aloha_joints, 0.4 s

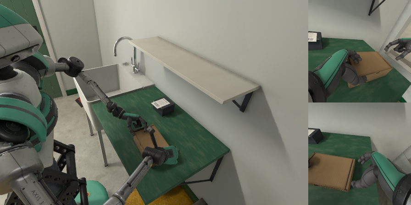R joints 43 62 -59 102 58 -38 58, 519 -198 119, 1 50 -87, 99 -11 -5, 69, tips 15 4 125, 24 89 125, 6 89 125, -10 40 66, -22 40 59. L joints 63 48 -104 101 135 18 -5, 469 12 88, 7 -82 -57, -99 0 -12, 53, tips 15 -12 124, 24 -82 125, 6 -79 125, -10 -40 66, -21 -40 60. Torso joints 370. Base. Camera 234 -643 807, 35 73 -59, 91 -41 5
[1.097, 0.838, -1.813, 1.771, 2.361, 0.312, -0.083, 0.56, 0.015, -0.012, 0.124, 0.024, -0.082, 0.125, 0.006, -0.079, 0.125, -0.010, -0.040, 0.066, -0.021, -0.040, 0.060, 0.751, 1.077, -1.035, 1.785, 1.018, -0.669, 1.007, 0.72, 0.015, 0.004, 0.125, 0.024, 0.089, 0.125, 0.006, 0.089, 0.125, -0.010, 0.040, 0.066, -0.022, 0.040, 0.059, 0.370, 0.000, 0.000, 0.000]

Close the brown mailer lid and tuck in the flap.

[1.252, 0.876, -1.921, 1.827, 2.543, 0.263, -0.124, 0.55, 0.015, -0.012, 0.124, 0.024, -0.082, 0.125, 0.005, -0.078, 0.124, -0.010, -0.040, 0.066, -0.022, -0.040, 0.059, 0.751, 1.078, -1.034, 1.787, 1.017, -0.669, 1.008, 0.73, 0.015, 0.004, 0.125, 0.023, 0.088, 0.125, 0.006, 0.088, 0.125, -0.010, 0.040, 0.066, -0.021, 0.040, 0.059, 0.370, 0.000, 0.000, 0.000]
